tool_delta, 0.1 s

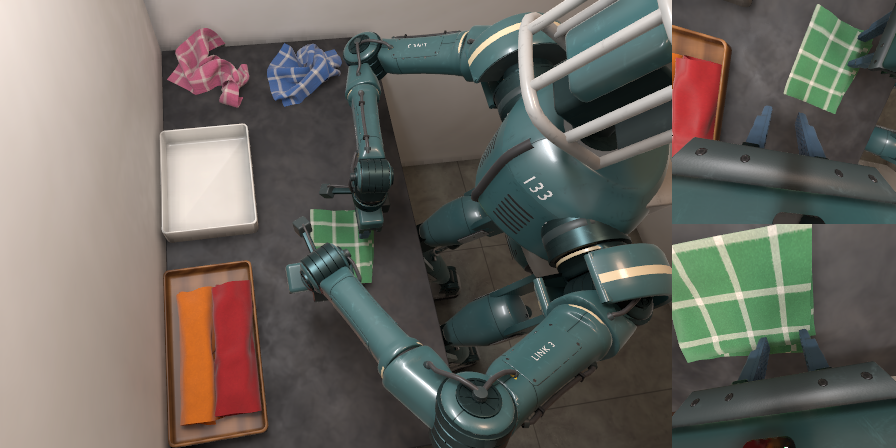R 121 1042 481, 1 100 0, -13 1 99, 42. L 18 939 315, -5 97 24, 98 0 19, 34. Camera 1063, 5 91 42, 100 -6 0

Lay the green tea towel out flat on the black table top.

R500500501
